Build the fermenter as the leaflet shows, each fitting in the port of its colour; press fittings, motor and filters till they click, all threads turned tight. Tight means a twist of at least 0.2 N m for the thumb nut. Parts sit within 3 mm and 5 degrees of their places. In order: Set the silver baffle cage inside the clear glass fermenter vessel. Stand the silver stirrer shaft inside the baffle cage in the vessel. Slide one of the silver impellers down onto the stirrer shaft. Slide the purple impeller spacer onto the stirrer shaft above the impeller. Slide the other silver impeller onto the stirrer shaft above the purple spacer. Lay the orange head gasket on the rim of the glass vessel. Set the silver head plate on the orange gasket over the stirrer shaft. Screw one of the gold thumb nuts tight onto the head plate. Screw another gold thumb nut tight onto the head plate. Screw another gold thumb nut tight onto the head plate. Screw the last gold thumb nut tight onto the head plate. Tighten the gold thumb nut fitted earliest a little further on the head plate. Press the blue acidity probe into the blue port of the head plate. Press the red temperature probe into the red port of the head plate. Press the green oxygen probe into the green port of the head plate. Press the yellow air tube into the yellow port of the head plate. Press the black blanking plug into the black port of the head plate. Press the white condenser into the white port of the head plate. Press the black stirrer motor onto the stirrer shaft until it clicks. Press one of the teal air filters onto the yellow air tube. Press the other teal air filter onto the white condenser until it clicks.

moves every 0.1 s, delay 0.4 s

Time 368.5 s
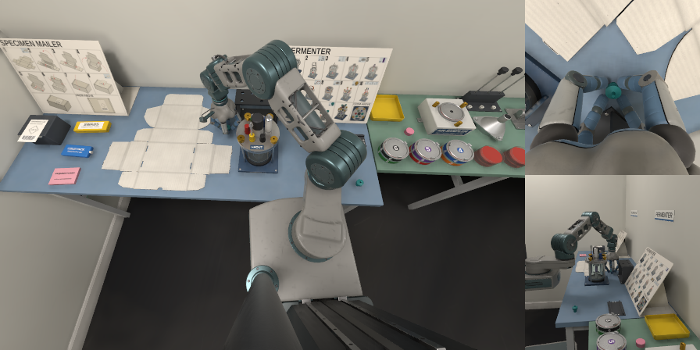C567 R458681391500600500495500600026t500478657i523500657m500523658r478500658e503577351

R500497500i490500495
R500483500
R500466500
R501450499
R503441496
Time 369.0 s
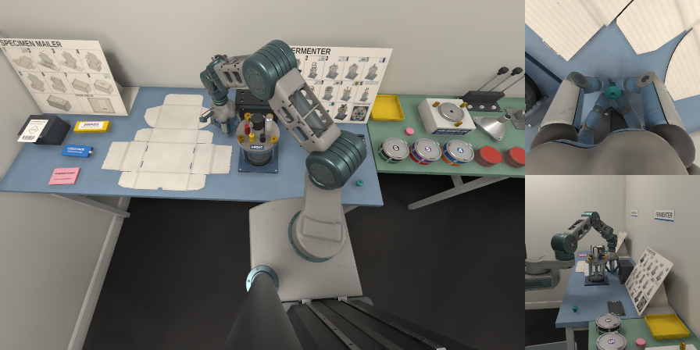C567 R458681391500600500495500600023t500479657i521500657m500521657r480500657e503577351

R507438491
R511439485e522474480
R516442479e527475477
R521446473
R525450467
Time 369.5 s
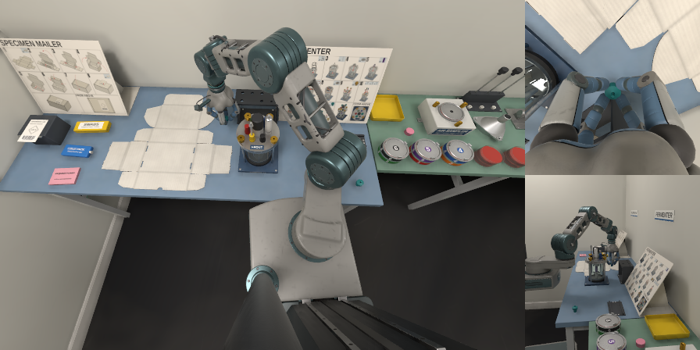C567 R459662391500600500495500600023t500479657i521500656m500521657r480500657e508568346

R527454464
R529456462
R529456462
R528457462
R528460462
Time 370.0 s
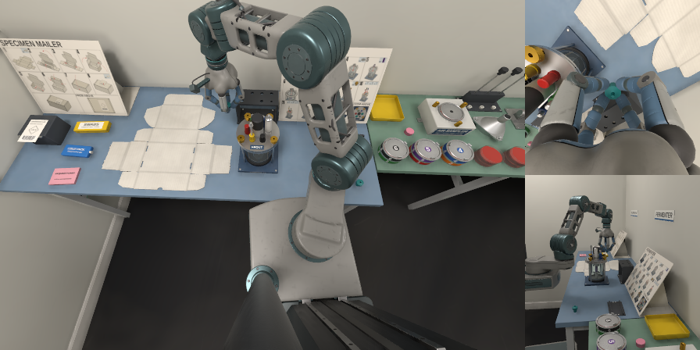C567 R468632379500600501495499600023t500479657i521500656m500521657r480500657e523553333

R527469464
R524481469
R515500480
R507514490
R502514497
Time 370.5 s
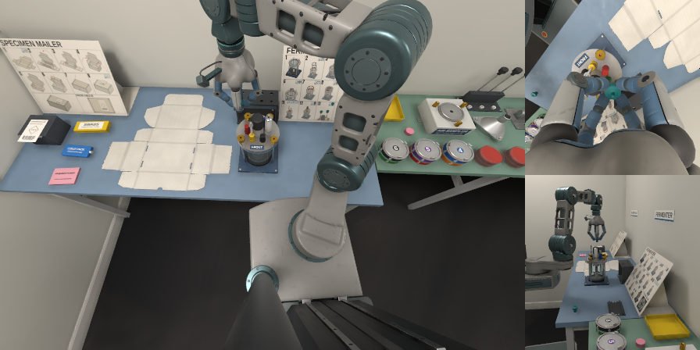C567 R483610359499600501495499600023t500479657i521500656m500521657r480500657e542544317

hold
hold
hold
R499509501
R499516501
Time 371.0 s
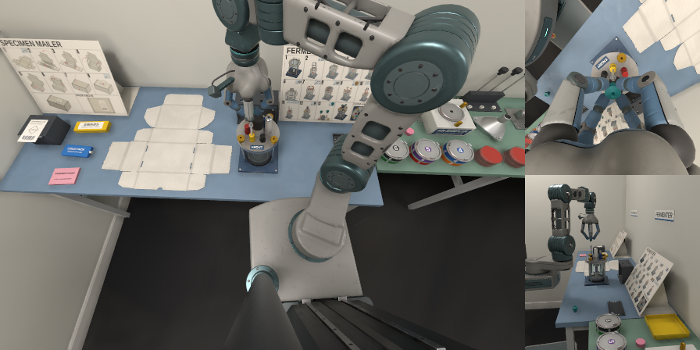C567 R490609350500600500495500600023t500479657i521500656m500521657r480500657e551543311

R499517500
R499513500
R500507500
hold
R500500500
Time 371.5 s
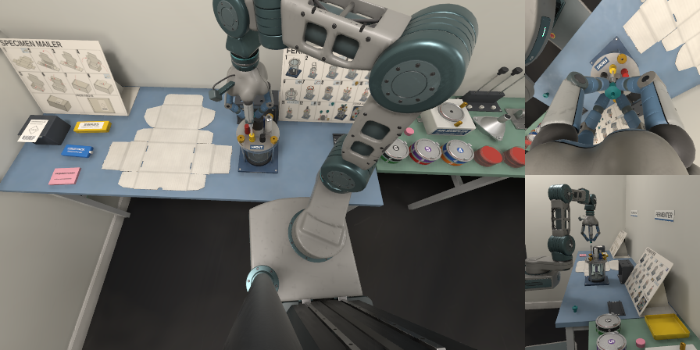C567 R490613350500600500495500600023t500479657i521500656m500521657r480500657e550543312

hold
R500501500t500508496i487499494m500487494r514499493
R500504500t500516491i475499486m500475486r525499485
R500507500t500523486i465500477m500466477r535500476
R500508500m500465477
R500508500i466500476
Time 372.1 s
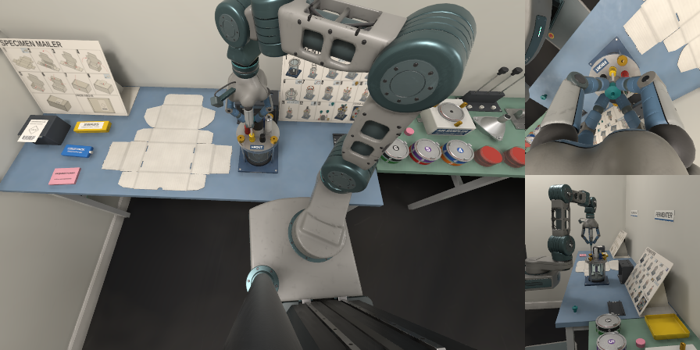C567 R490616350500600500495500600023t500479657i521500656m500521657r480500657e550543312

R500510500
R500513500500500500500
R500513500
R500511500
R500506500
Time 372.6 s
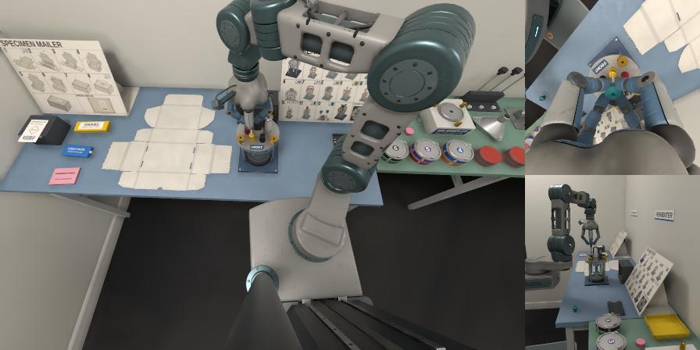C567 R490619351500600500495500600021t500481655i520500656m500520656r481500656e550544312

R500502500
R500501500
hold
hold
R500501500t500511494i482500490m500481490r519500490
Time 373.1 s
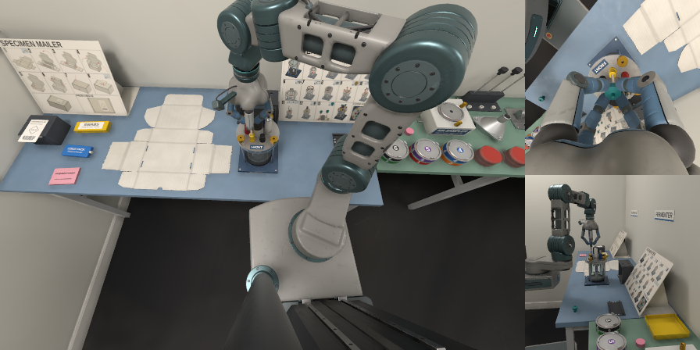C567 R490619350499600501495499600021t500481655i520500656m500520656r481500656e550543312

Rt500501500i501500500m500500499r501500500
Rt500498500i502500500m500502500r498500500
Rt500496500i504500500m500504500r496500500
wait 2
Rt500498500m500502500r497500500
Rt500497501i502500501m500502501r496500501
Rt500497502i503500501m500503501
R500499500t500497502
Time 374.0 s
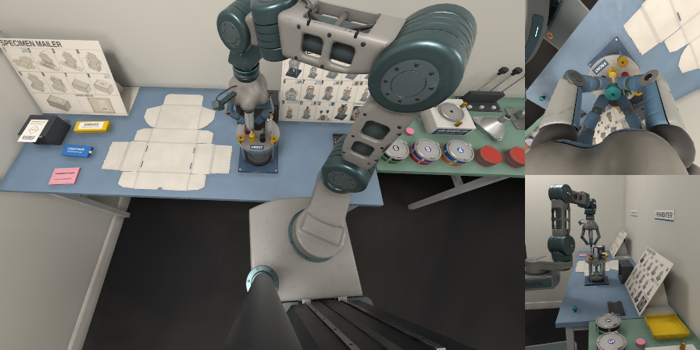C567 R490619350500600500495500600030t500476655i525500656m500525656r476500656e550543312

R500490500i502500501
R500475500r499500500
R511467497500501500500
R530470493500503500500r499500500
R548485489500506500500
R557505486500508500500
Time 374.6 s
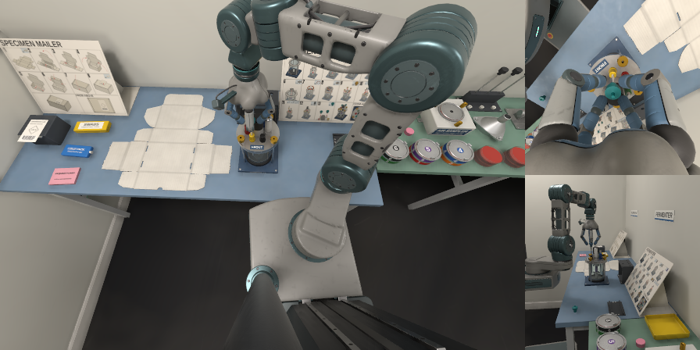C567 R490617350500600500495500600037t500472658i528500657m500528657r473500657e551543312

R559520485500509499500
R558525486499510499500
R558526486499510499500
R558526486500509500500
R558526486500509500500e523504460
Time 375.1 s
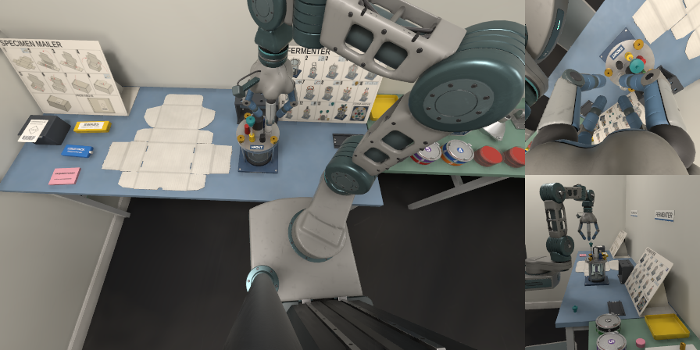C567 R507608346499600501502499600037t500472658i528500657m500528657r472500657e565544302

R558526486500510499500
R559526485499510499500
R558526486500509500500e500498465
R558526486500509500500e495493472
R558526485500510499500e493491481
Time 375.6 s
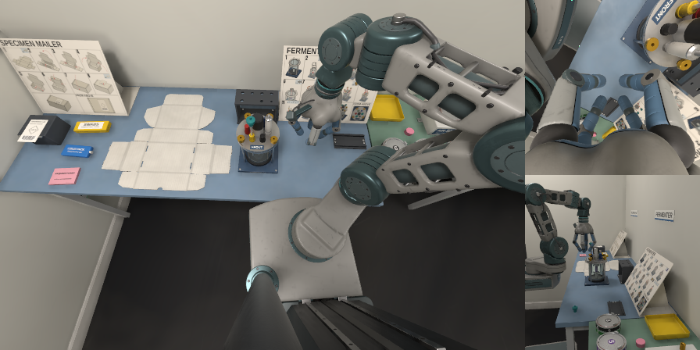C567 R538621339499600501520500598037t500472658i528500657m500528657r472500657e582547282

R557527486500510499500e492492490
R556529487500509499500e493494498
R553533488501509499500e498497508
R548540489501510499500e504500517
R537543491500509499500e509504524
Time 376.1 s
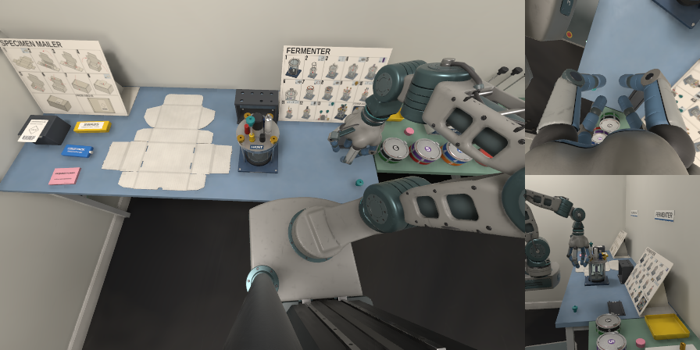C567 R569635332499600500537500593037t500472658i528500657m500528657r472500657e581545266

R524543495500508499500e511508528
R512540498501507499500
R505533500501505499500
R501521501500503500500
R500509501
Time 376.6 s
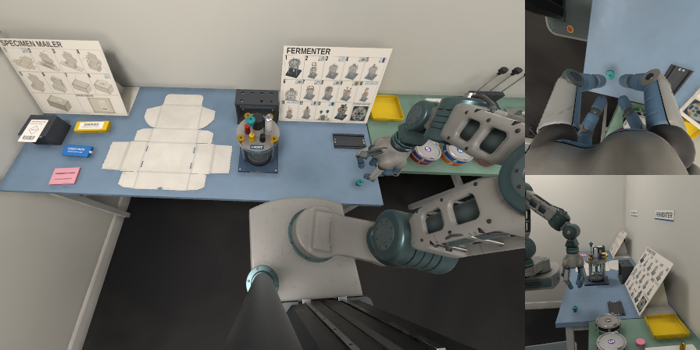C567 R595655326499600500552501586037t500472658i528500657m500528657r472500657e582544272

hold
hold
hold
hold
R499514500
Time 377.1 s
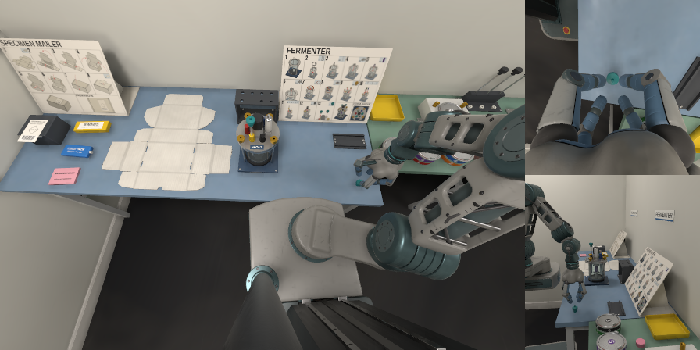C567 R598669325499600499558501581037t500472658i528500657m500528657r472500657e586547283

R499527500e506512518
R499531500e507514520
R500525500501500499500e506513518
R500514500e503507511
hold
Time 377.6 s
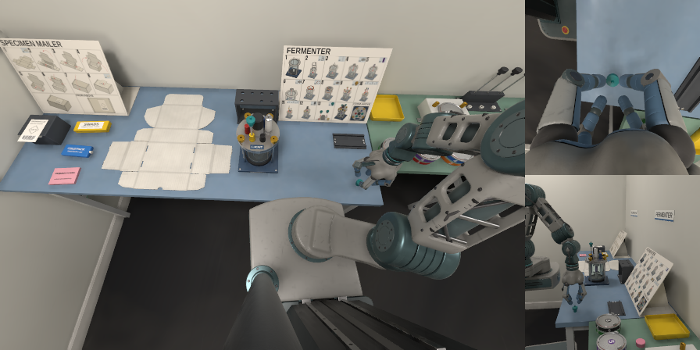C567 R598673325499600500558501581037t500472658i528500657m500528657r472500657e586548285

hold
hold
Rt500506500i494500500m500495500r506500500
Rt500512500i488500500m500489500r512500500
Rt500512500i488500500m500489500r512500500
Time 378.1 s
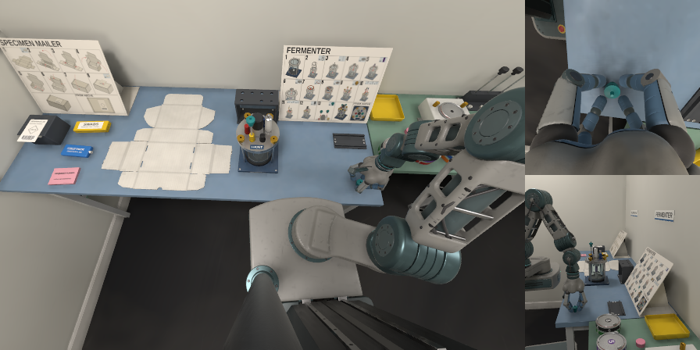C567 R598681325500600500558500581037t500472658i528500657m500528657r472500657e588553292

Rt500502499i497500499m500498499r503500499
Rt500503497i494500496m500494496r505500496
Rt500507495i489500493m500489493r510500493
R499498501i488500494m500488494r511500494
R495484502i489500495m500489495
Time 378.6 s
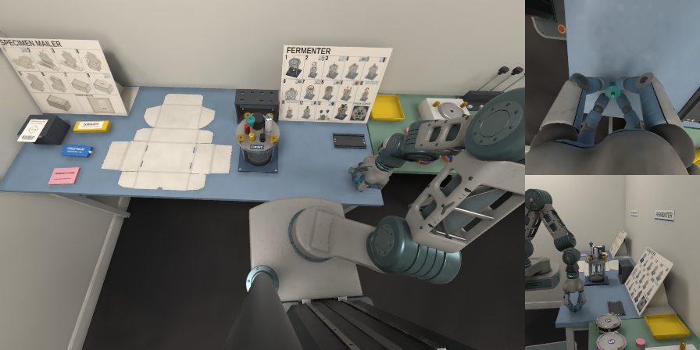C567 R598681325500600500558500581024t500480659i521500659m500522659r479500659e588553292

R488469504
R474460509r510500496
R461458515
R453459518
R450460518499499501500
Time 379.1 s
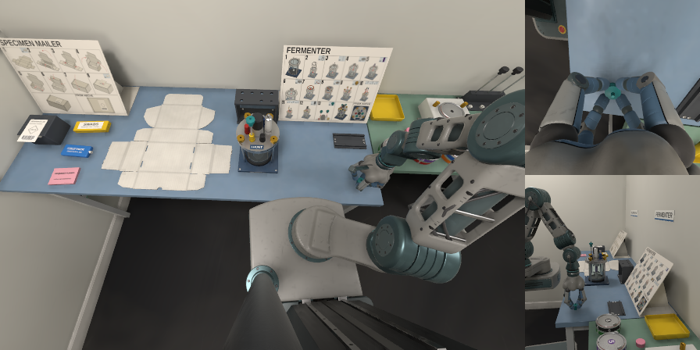C567 R597677326500600500558499581023t500480657i521500657m500522657r479500656e587551290

R450460518
R450460518500499500500
R449461519500499500500
R449461519
R449460519499499501500e492500514
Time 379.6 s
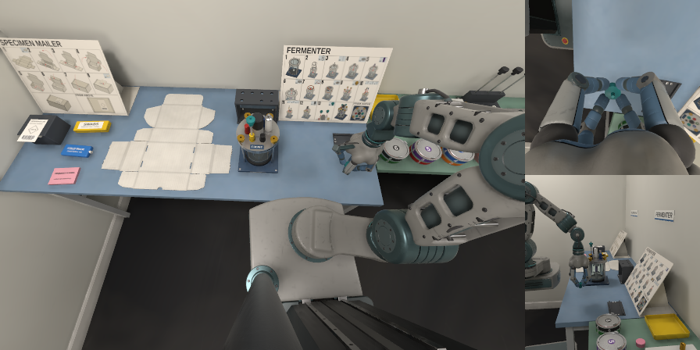C567 R575655333500600500558500582023t500480657i521500657m500522657r479500657e579544278

R449460518
R449461517500499500500
R449461519
R449461520500499500500
R449461519
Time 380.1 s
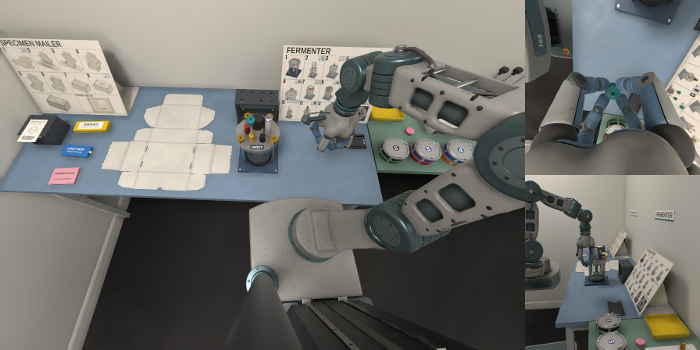C567 R549634342500600500556500583023t500480657i521500657m500522657r479500657e577544280

R450461518500499501500
R452464518
R455474516500499500500
R461488514
R475506509500499500500
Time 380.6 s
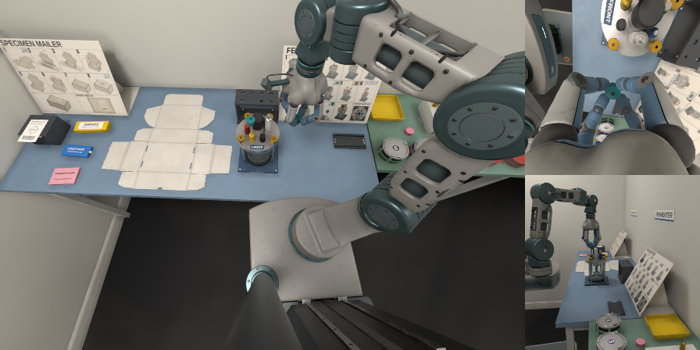C567 R523613352500600500555499583023t500480657i521500657m500522657r479500657e570545294

R490517504
R498514501
hold
hold
R501500500
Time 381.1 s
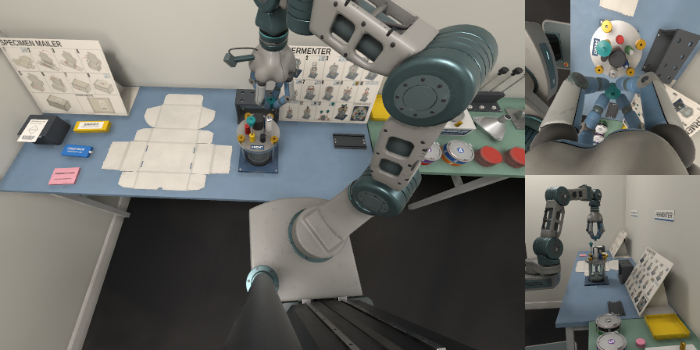C567 R505607358500600500554500584023t500480657i521500657m500522657r479500657e557547308

R501502500
R500509500
R500516500
R500516500
R500513500
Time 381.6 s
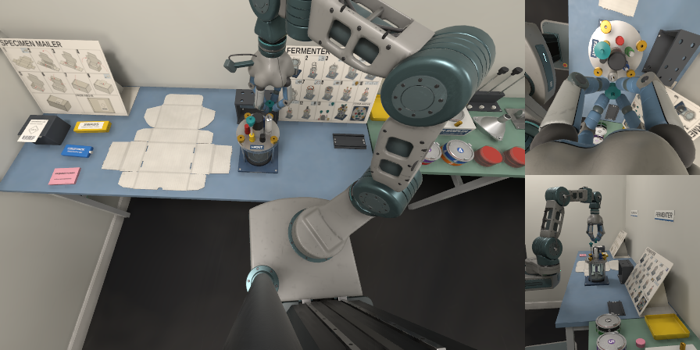C567 R504609358500600500554500584023t500480657i521500657m500522657r479500657e557547309

R500507500
hold
hold
hold
R500503500t500512494i480500489m500480490r519500490
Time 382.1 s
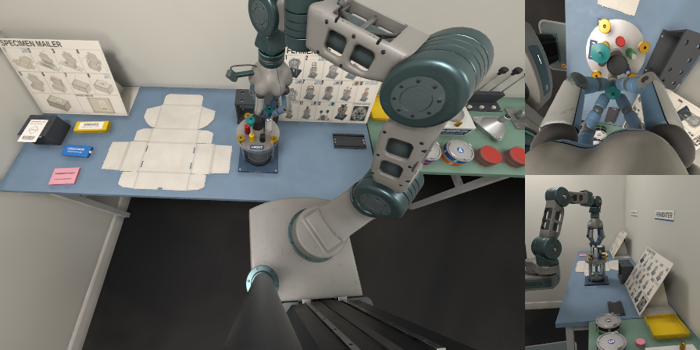C567 R504616358500600500554500584023t500480657i521500657m500522657r479500657e557548309

R500507500t500521488i468500479m500468480r531500480
R500509500t500523486i464500475m500464476r535500476
R500508500
R500511500
R500514500
Rt500523486
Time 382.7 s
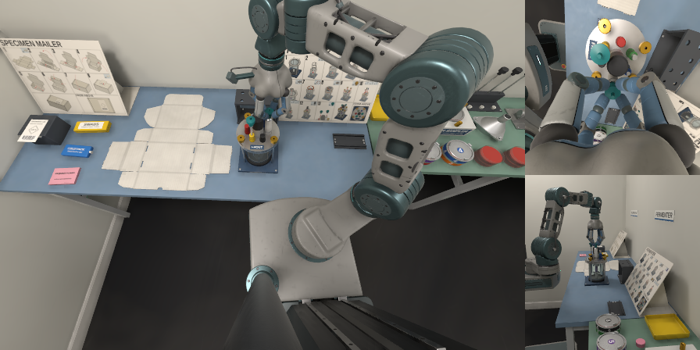C567 R504618358500600500554500584021t500481656i520500656m500521656r480500656e557548309

R500512500
R500507500
R500502500
R500501500
hold
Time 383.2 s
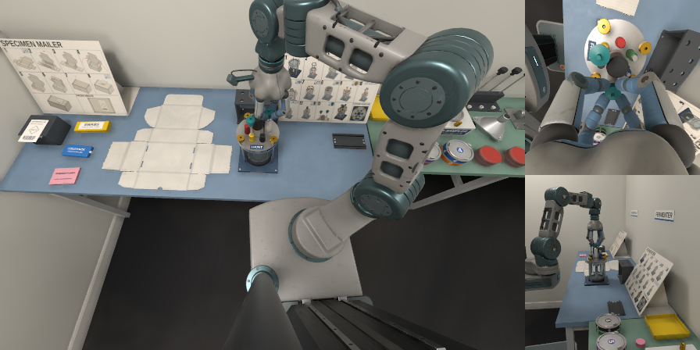C567 R504619358499600501554499584020t500481656i520500656m500520656r480500656e557548309

hold
Rt500512494i481500490m500481490r519500490
Rt500499500i501500500m500499500r500500501
Rt500498500i502500500m500502500r498500500
Rt500496500i504500500m500504500r496500500
Rt500490500i510500500m500511500r489500500
Rt500481501i519500500m500519500r481500500
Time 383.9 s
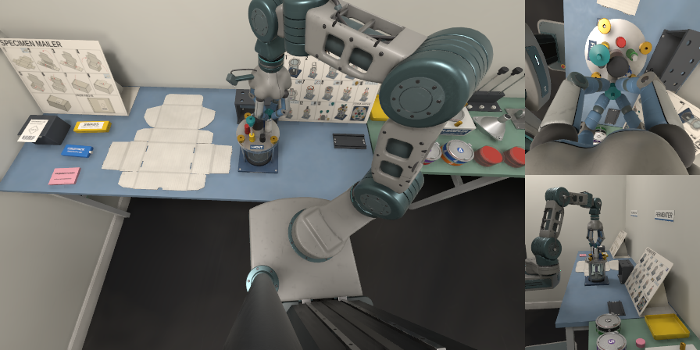C567 R504618358500600501554500584022t500480656i520500656m500521656r480500656e557548309

Rt500485501i515500501m500514501r486500501
Rt500492501i508500501
hold
Rr499500500
hold
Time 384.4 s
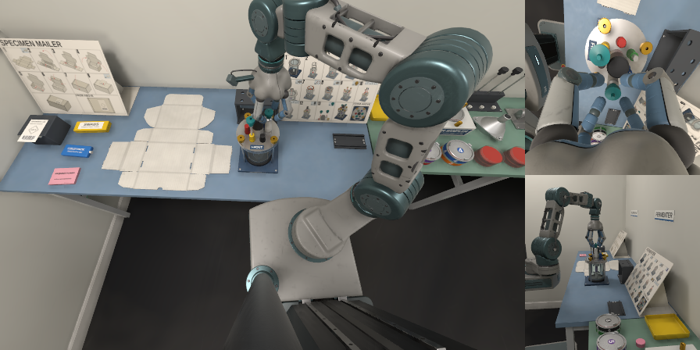C567 R504619358500600500554500584052t500465657i535500657m500535657r466500657e557548309

hold
R500492500
R500479500
R505469497
R512465493
R523469487
R533480482
R537490479
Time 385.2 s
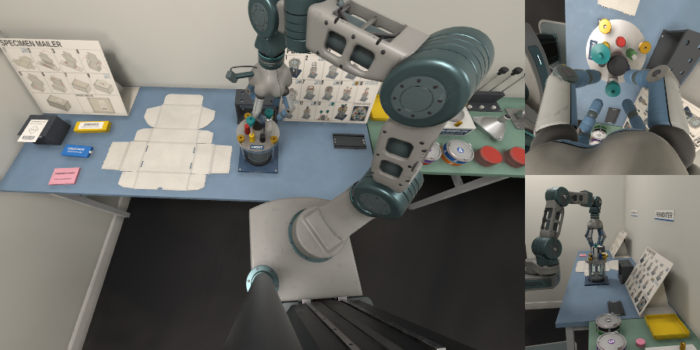C567 R504615358500600500554500584060t500461657i539500658m500539657r461500657e557547309

R534495480
R528498484
R523499487
R515499491
R507499496
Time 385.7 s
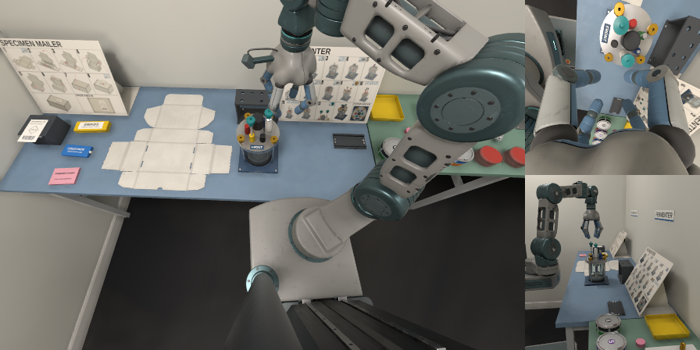C567 R517602351499600501554500584060t500461657i539500658m500539657r461500657e567544299

hold
hold
hold
hold
hold
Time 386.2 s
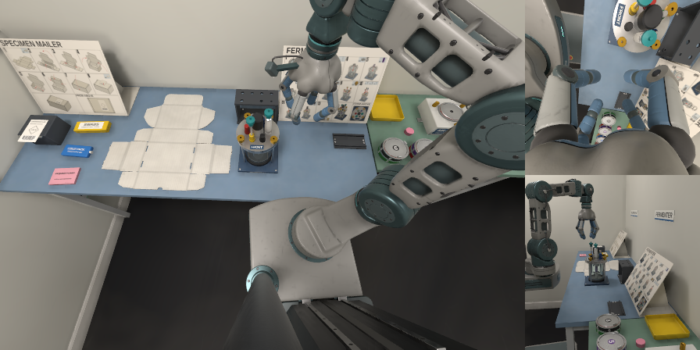C567 R527601345500600501554500584060t500461657i539500658m500539657r461500657e574543291

hold
hold
hold
hold
hold
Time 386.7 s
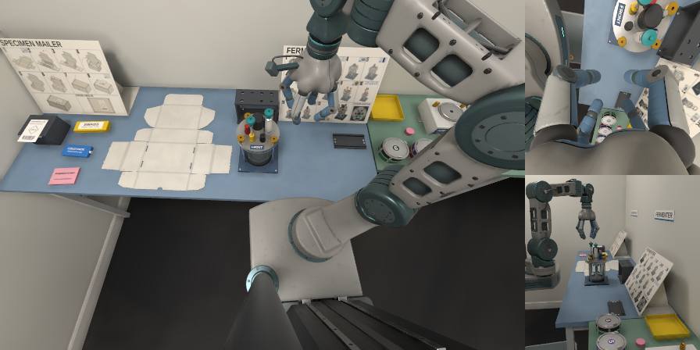C567 R527601345500600500554500584060t500461657i539500658m500539657r461500657e574543291

hold
hold
hold
hold
hold
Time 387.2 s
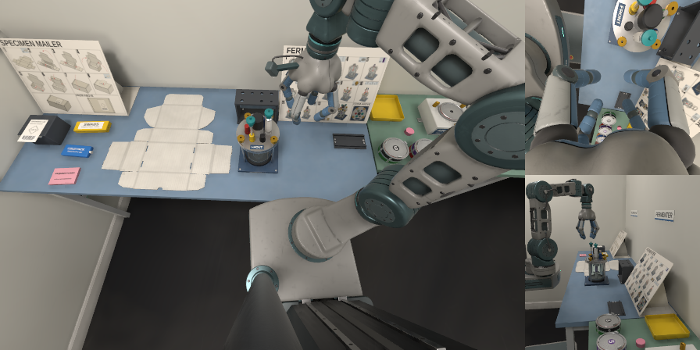C567 R527601345500600500554500584060t500461657i539500658m500539657r461500657e574543291

done
